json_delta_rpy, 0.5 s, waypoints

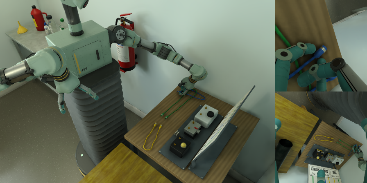R 338 -185 1278, -15 22 -96, -20 95 25, 142, tips 0 -82 147, 71 41 147, -71 41 147. L 293 547 819, -46 -17 -87, -82 -30 49, 30, tips 0 -29 102, 18 -10 146, -18 -9 146. Base. Camera 1003 -361 1890, -58 43 -69, 63 78 -4

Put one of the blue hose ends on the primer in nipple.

{"right": {"position": {"x": -0.1, "y": -0.3, "z": 0.0}, "rotation": {"roll": 0.1, "pitch": 0.0, "yaw": 0.0}}, "left": {"position": {"x": -0.4, "y": 0.2, "z": -1.2}, "rotation": {"roll": 0.2, "pitch": 0.0, "yaw": 0.5}, "grip": 0.17, "thumb": {"thumb_x": 0.0, "thumb_y": -0.1, "thumb_z": -0.1}, "index": {"index_x": -8.9, "index_y": 2.7, "index_z": 1.8}, "middle": {"middle_x": 8.1, "middle_y": 2.0, "middle_z": 0.8}}, "base": {"forward": 0.1, "left": 0.2, "turn_left": 0.0}}
